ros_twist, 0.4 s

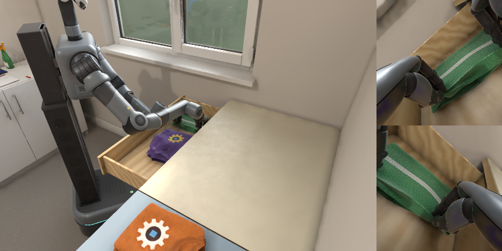R 616 -170 34, -3 -2 -100, 81 59 -3, 0, tips 16 37 124, 24 51 125, 6 52 124, -13 47 121. L 520 -36 35, 20 13 -97, -82 -52 -24, 0, tips 11 -39 123, 24 -51 124, 6 -57 128, -13 -48 121. Base. Camera 121 -1280 911, 29 77 -57, 93 -36 -2

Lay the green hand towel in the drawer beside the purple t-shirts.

right_twist: {linear: {x: -0.010, y: -0.008, z: 0.002}, angular: {x: 0.00, y: 0.00, z: 0.00}}
right_gripper: {position: 0.013}
right_thumb: {thumb_x: -0.014, thumb_y: -0.129, thumb_z: 0.054}
right_index: {index_x: 0.010, index_y: 0.106, index_z: 0.034}
right_middle: {middle_x: 0.000, middle_y: 0.065, middle_z: 0.015}
right_ring: {ring_x: -0.006, ring_y: 0.054, ring_z: 0.000}
left_twist: {linear: {x: -0.011, y: -0.008, z: 0.002}, angular: {x: 0.00, y: 0.00, z: 0.02}}
left_gripper: {position: 0.016}
left_thumb: {thumb_x: -0.013, thumb_y: 0.134, thumb_z: 0.053}
left_index: {index_x: 0.010, index_y: -0.095, index_z: 0.029}
left_middle: {middle_x: 0.000, middle_y: -0.086, middle_z: 0.022}
left_ring: {ring_x: -0.004, ring_y: -0.056, ring_z: 0.000}
cmd_vel: {linear: {x: 0.000, y: 0.000}, angular: {z: 0.000}}
